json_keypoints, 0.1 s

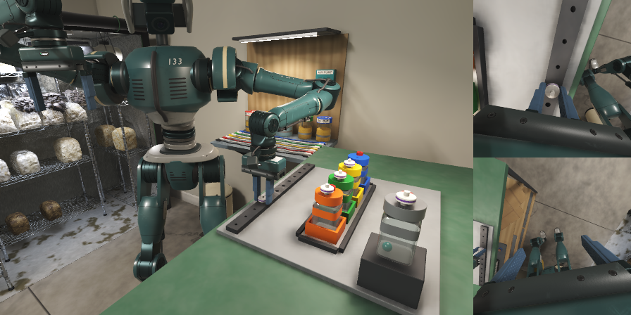R 398 -124 316, 0 0 -100, 0 -100 0, 110. L 326 324 39, 1 -1 -100, -55 -83 0, 25. Base. Camera 973 294 390, -94 -6 -34, -5 100 -3
{"right": {"points": [397.8, -124.4, 436.1, 398.0, -59.2, 316.2, 397.7, -189.2, 316.0]}, "left": {"points": [324.6, 324.6, 159.1, 313.5, 305.1, 39.1, 338.3, 342.7, 39.2]}, "base": [0.0, 0.0, 0.000]}

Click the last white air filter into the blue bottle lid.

{"left": {"points": [324.1, 325.1, 164.1, 315.6, 309.4, 44.1, 335.5, 339.6, 44.2]}, "base": [-0.1, 0.1, 0.000]}
